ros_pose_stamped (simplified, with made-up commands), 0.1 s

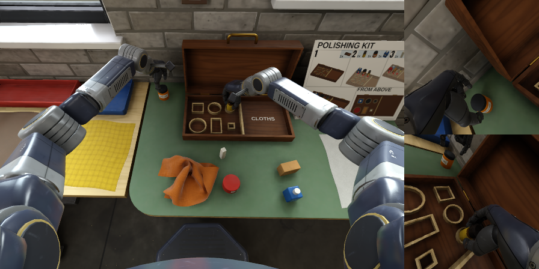R 631 -119 49, 0 0 -100, 84 55 0, 23, tips 15 27 124, 24 64 125, 6 65 125, -10 42 56, -22 42 51. L 712 167 86, 0 -1 -100, -98 20 0, 40, tips 15 -9 124, 15 -85 126, 6 -44 74, -10 -40 66, -22 -39 60. Base. Head 0 59. Camera 103 0 676, 52 0 -86, 0 -100 0
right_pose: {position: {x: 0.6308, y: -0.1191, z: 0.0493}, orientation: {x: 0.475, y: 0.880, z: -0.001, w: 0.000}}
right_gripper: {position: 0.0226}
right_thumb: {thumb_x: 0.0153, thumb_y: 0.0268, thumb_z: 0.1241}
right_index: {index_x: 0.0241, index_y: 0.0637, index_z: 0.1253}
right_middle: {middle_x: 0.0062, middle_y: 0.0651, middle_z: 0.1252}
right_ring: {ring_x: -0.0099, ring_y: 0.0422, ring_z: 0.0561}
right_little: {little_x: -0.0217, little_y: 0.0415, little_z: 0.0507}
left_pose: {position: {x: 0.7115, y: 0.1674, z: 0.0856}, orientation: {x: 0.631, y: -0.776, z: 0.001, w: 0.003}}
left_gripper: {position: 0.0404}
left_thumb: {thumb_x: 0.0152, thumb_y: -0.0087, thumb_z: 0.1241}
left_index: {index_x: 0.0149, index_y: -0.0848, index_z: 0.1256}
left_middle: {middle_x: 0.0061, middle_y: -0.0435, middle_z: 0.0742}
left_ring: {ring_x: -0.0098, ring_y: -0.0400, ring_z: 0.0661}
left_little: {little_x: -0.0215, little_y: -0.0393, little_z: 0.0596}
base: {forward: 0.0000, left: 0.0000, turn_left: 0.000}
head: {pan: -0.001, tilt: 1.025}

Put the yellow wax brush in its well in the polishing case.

right_pose: {position: {x: 0.6311, y: -0.1190, z: 0.0458}, orientation: {x: 0.475, y: 0.880, z: -0.001, w: 0.001}}
right_gripper: {position: 0.0081}
right_thumb: {thumb_x: 0.0162, thumb_y: 0.0409, thumb_z: 0.1203}
right_index: {index_x: 0.0228, index_y: 0.0560, index_z: 0.1232}
right_middle: {middle_x: 0.0059, middle_y: 0.0573, middle_z: 0.1223}
right_ring: {ring_x: -0.0101, ring_y: 0.0425, ring_z: 0.0560}
right_little: {little_x: -0.0213, little_y: 0.0415, little_z: 0.0506}
left_pose: {position: {x: 0.7114, y: 0.1674, z: 0.0856}, orientation: {x: 0.631, y: -0.776, z: 0.001, w: 0.003}}
left_gripper: {position: 0.0411}
left_thumb: {thumb_x: 0.0153, thumb_y: -0.0087, thumb_z: 0.1240}
left_index: {index_x: 0.0150, index_y: -0.0850, index_z: 0.1256}
left_middle: {middle_x: 0.0061, middle_y: -0.0436, middle_z: 0.0749}
left_ring: {ring_x: -0.0101, ring_y: -0.0401, ring_z: 0.0665}
left_little: {little_x: -0.0215, little_y: -0.0393, little_z: 0.0601}
base: {forward: -0.0001, left: -0.0001, turn_left: 0.000}
